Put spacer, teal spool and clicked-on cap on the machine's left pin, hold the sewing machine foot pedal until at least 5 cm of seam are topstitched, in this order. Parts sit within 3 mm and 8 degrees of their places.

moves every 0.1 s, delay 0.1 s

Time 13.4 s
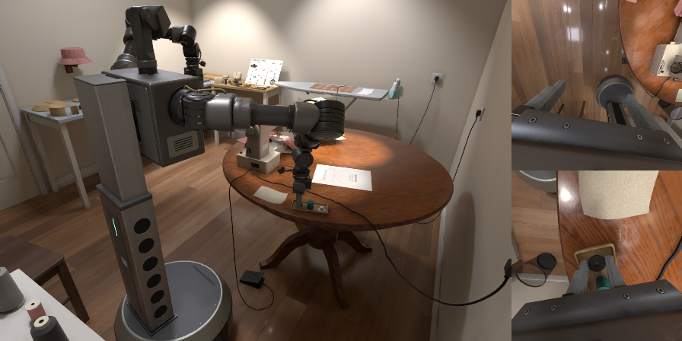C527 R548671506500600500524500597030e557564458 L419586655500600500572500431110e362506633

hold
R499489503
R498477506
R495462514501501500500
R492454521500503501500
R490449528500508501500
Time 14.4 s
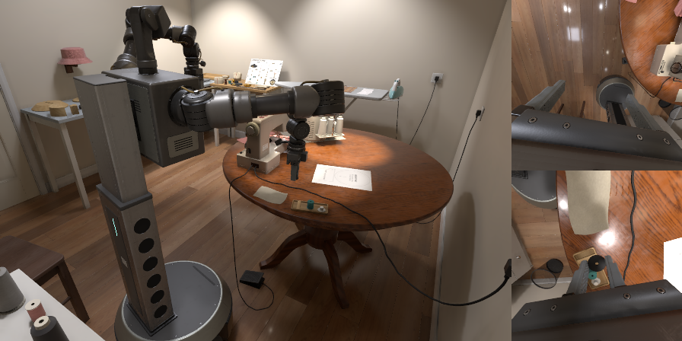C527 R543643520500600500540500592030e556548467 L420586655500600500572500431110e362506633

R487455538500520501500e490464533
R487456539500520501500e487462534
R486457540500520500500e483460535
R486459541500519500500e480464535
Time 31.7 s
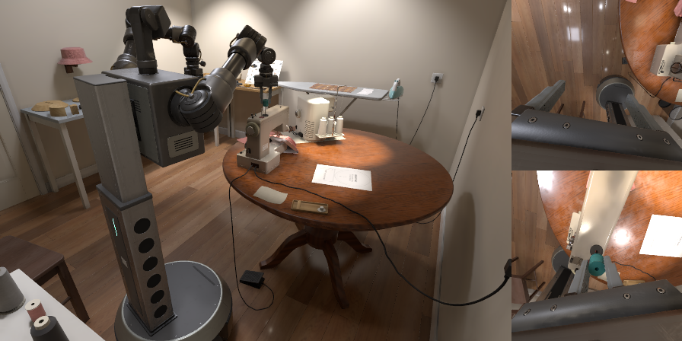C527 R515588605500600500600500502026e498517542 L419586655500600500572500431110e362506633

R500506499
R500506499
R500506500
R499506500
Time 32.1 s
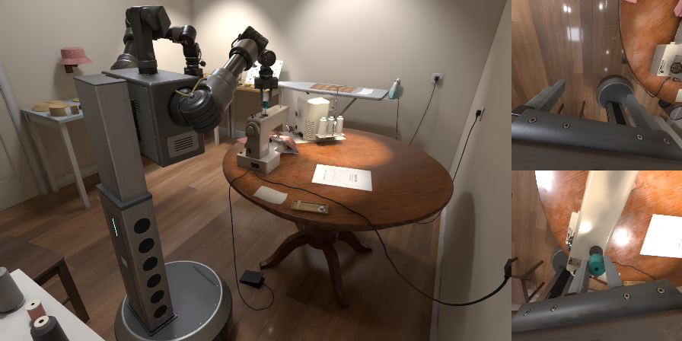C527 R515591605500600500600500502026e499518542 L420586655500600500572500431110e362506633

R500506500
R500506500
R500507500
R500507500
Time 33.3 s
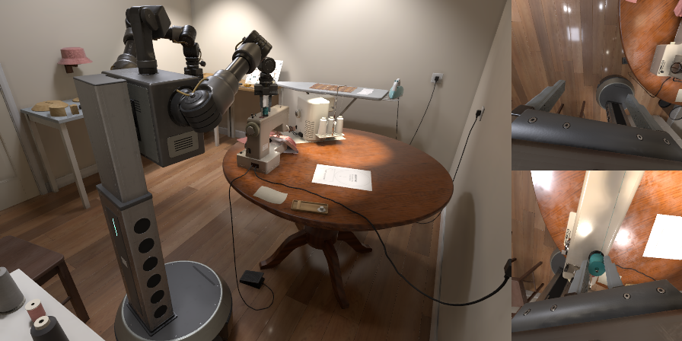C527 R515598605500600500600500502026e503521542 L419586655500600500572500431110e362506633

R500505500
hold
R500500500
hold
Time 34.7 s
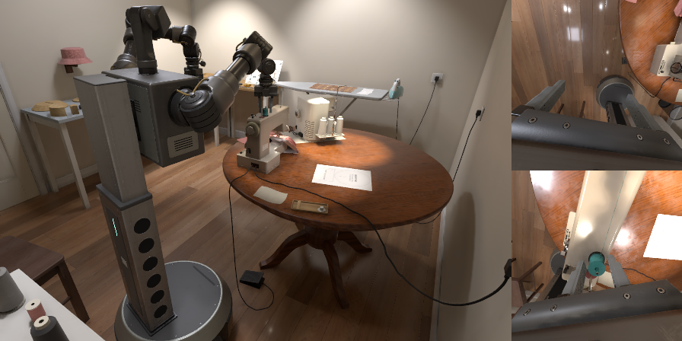C527 R515599605500600500600500502040e503522542 L419586655500600500572500431110e362506633

R500481500500500500482
R501471498
R502466496
R508472485
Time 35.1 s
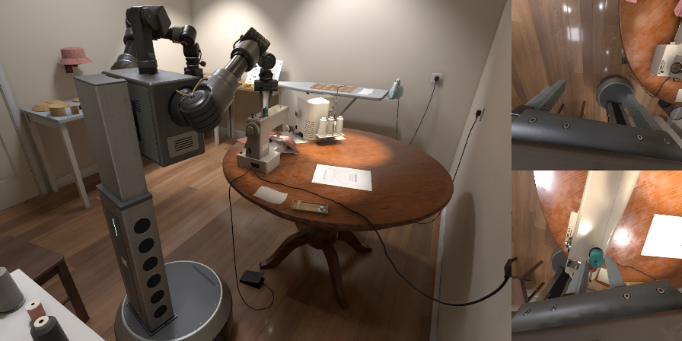C527 R515592604500600500600500502024e501519541 L419586655500600500572500431110e362506633

R516483470500500501500
R524495455500498501500
R527505448500495501500
R528511447500491500500
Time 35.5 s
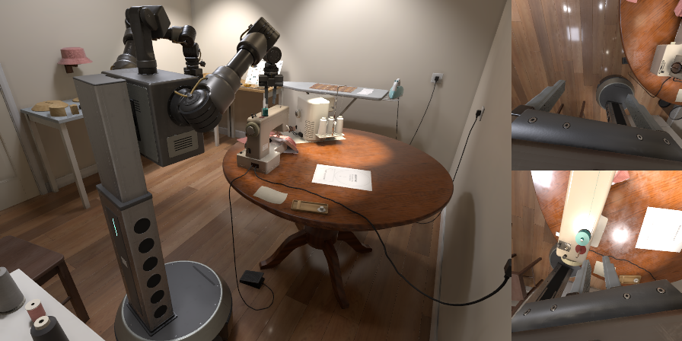C527 R522586592500600500600500503022e509511532 L419586655500600500572500431110e362506633

R526516448500487500500
R525519449500484500500
R525522450500482501500
R526525450500482500500
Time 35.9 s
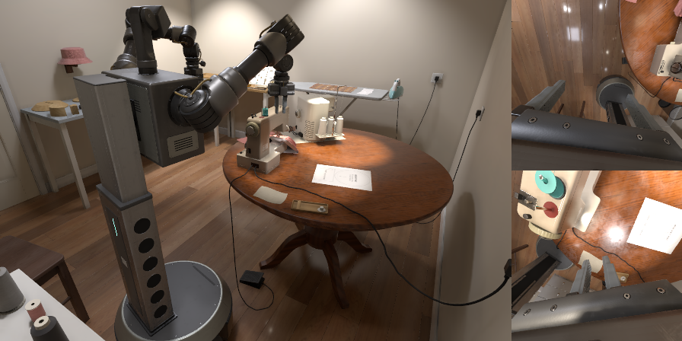C527 R532593572500600500598500522022e527509512 L419586655500600500572500431110e362506633

R526527451500483500500
R525528452500483500500
R524529453499483500500e526519461
R523531454499483500500
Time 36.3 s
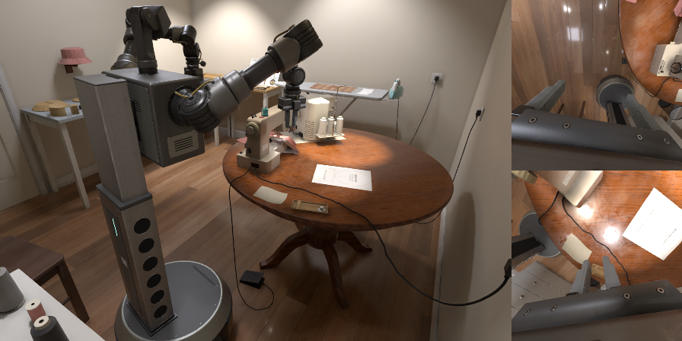C527 R542603553500600501590500544022e539513495 L420586655500600500572500431110e362506633

R523533455499483500500e524527461
R524533456500483500500e521529461
R523534456500484500500
R522536456500484500500e515529462
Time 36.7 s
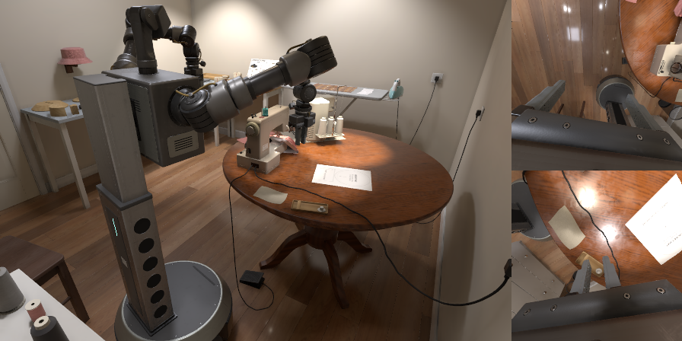C527 R552616535499600500577500564022e549523479 L420586655500600500572500431110e362506633

R521537457500483500500e513531463
R521538459500483500500e510531466
R522539460500483499500e508534466
R521541461500483499500e506533468
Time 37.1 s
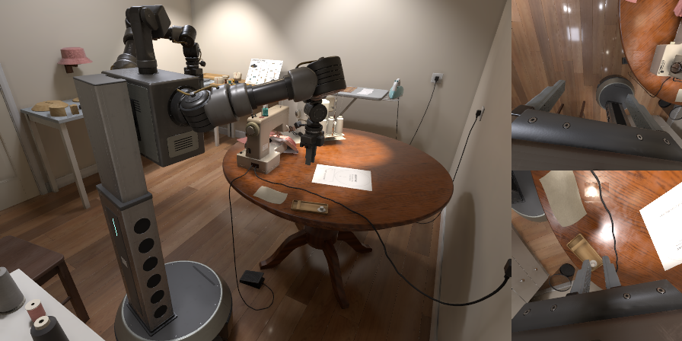C527 R560631518499600500560501580022e554535465 L419586655500600500572500431110e362506633

R520542462500483500500e504534470
R518544465500484500500e502532476
R516545468500486500500e501530480
R512540477500490499500
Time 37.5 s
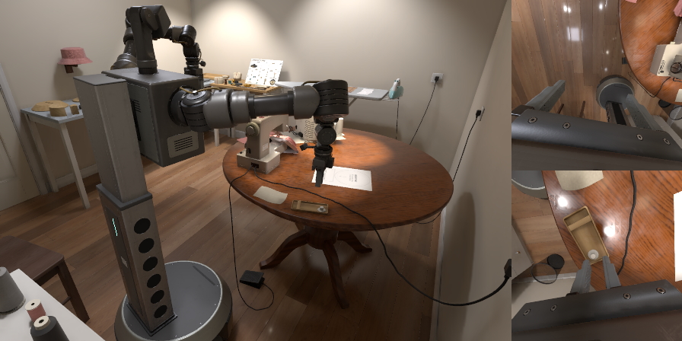C527 R568648504499600500541501591022e556548453 L420586655500600500572500431110e362506633

R507531486
R503519494
hold
R500502500500500500500
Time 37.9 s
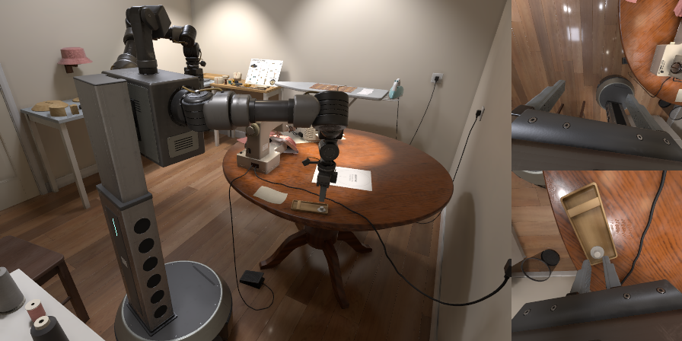C527 R571660498500600500535500594022e556555450 L420586655500600500572500431110e362506633

hold
hold
R500510500500500500496
R500519500
R500523500
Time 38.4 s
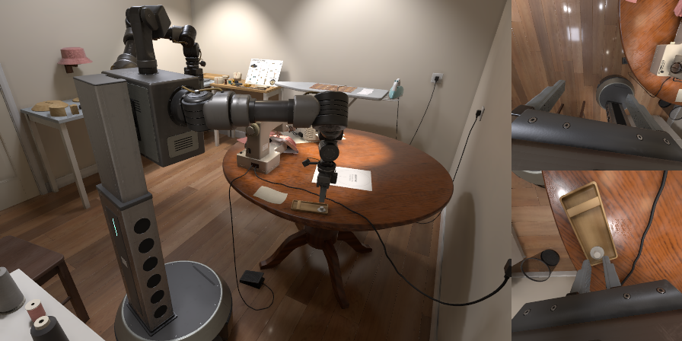C527 R571661499500600500535500594022e556556451 L420586655500600500572500431110e362506633

R501520500
R501517500
R500514500
R500509500
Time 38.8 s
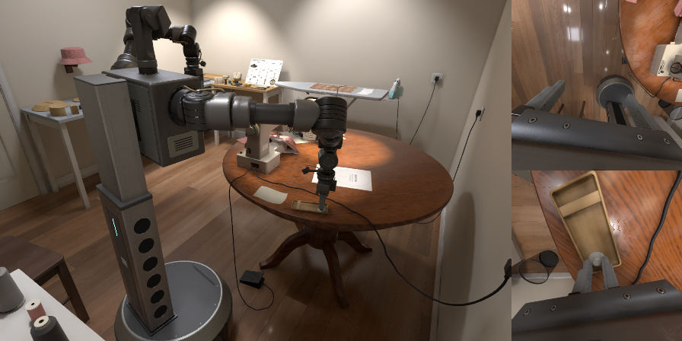C527 R571669498499600500535501594018e556561453 L420586655500600500572500431110e362506633

hold
hold
hold
R499500499500500500489
hold
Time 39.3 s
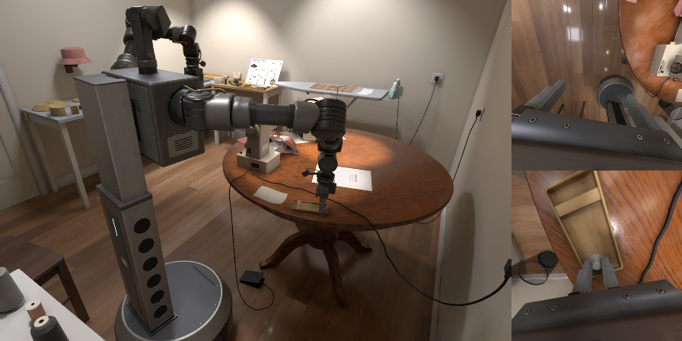C527 R571671499500600500535500594018e556562454 L420586655500600500572500431110e362506633

hold
hold
hold
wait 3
R499488504
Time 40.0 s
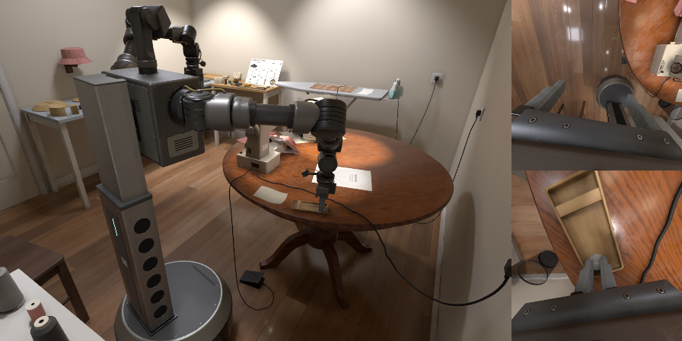C527 R571672498500600500535501594013e556562454 L420586655500600500572500431110e362506633

R496475508
R492462517
R487456523500501500500
R484452531500506500500e500473515
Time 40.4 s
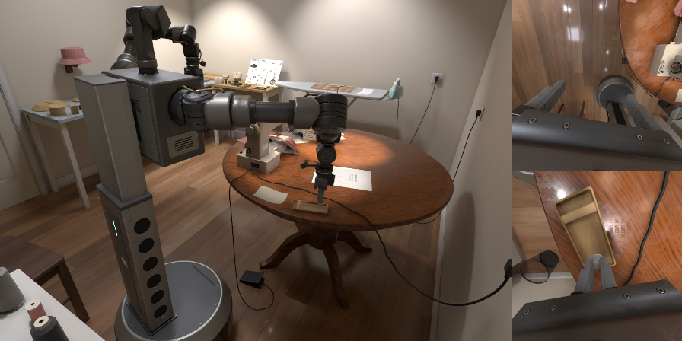C527 R569661503500600500535500594013e556558453 L420586655500600500572500431110e362506633

R482453533500511500500e500474518
R481455536500515500500e499475524
R481457537500516500500e498476527
R480459538500516501500
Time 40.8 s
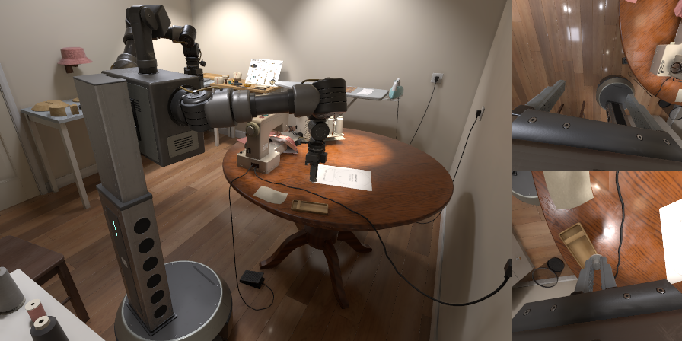C527 R562643516500600500549500587013e556548460 L420586655500600500572500431110e362506633

R480459539500516501500
R479460541500517500500
R478461541500517500500e489469538
R478462542500516500500e486467539
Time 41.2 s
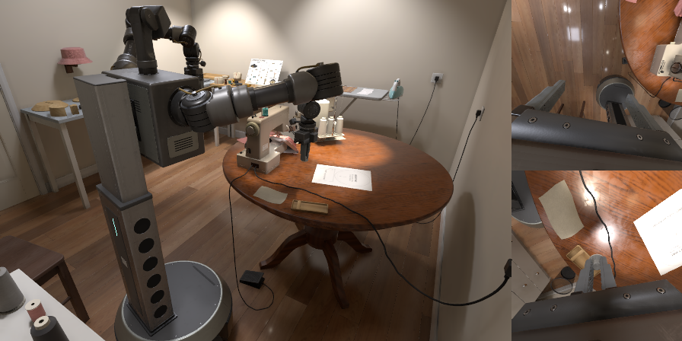C527 R554627531500600500567500574013e555539472 L420586655500600500572500431110e362506633

R478463542500516500500e482465540
R477464543500517500500e480469540
R477466544500517500500e479474540
R476467545500516501500e475475541
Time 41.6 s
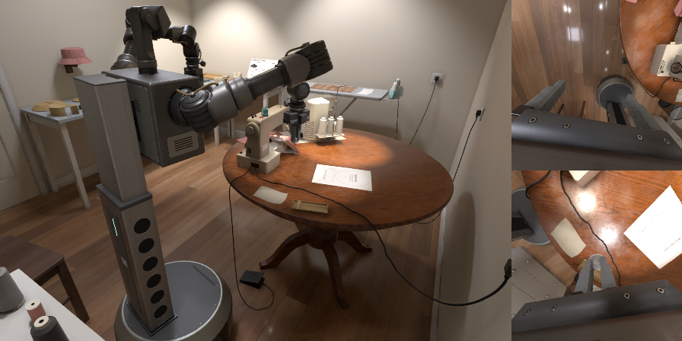C527 R545612548501600500582500557013e548526488 L419586655500600500572500431110e362506633

R476469546500516501500e472476541
R476469546500516500500e470479540
R475471547500517500500e467481541
R475474548500516500500e463483542
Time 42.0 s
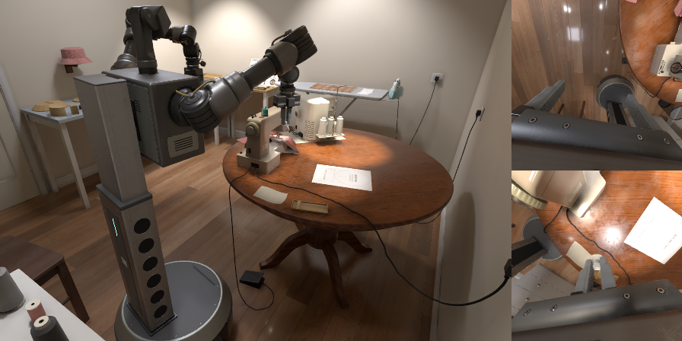C527 R535600566500600500593500537013e537517504 L420586655500600500572500431110e362506633

R475476549500516500500e460488543
R475479549501516499500e459495544
R474483550500516499500e453498543
R474488549500514500500e450503545
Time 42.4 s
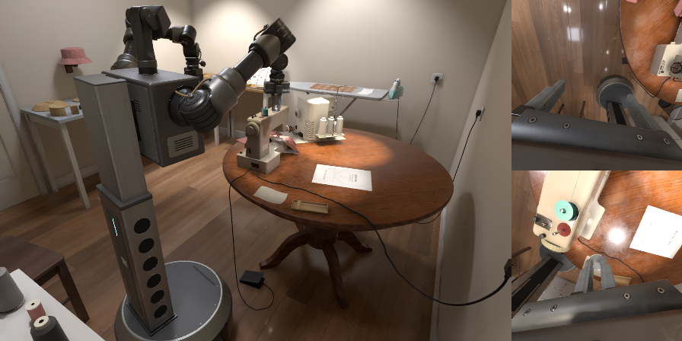C527 R525591586500600500599500515013e522512521 L419586655500600500572500431110e362506633

R476491547500511500500
R481496538501507500500
R486500528
R494501514
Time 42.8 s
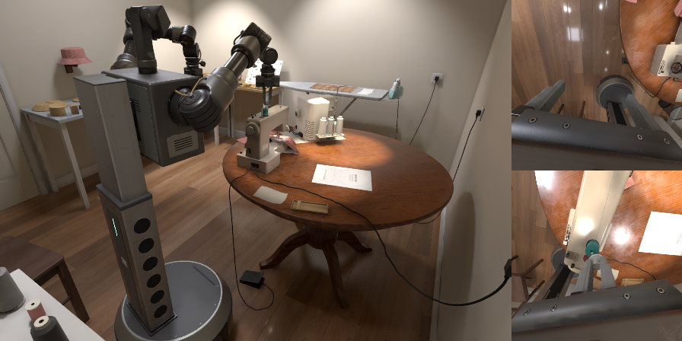C527 R516588603500600500600500501013e502515539 L419586655500600500572500431110e362506633

R499500504
R501499499500500500500
hold
hold
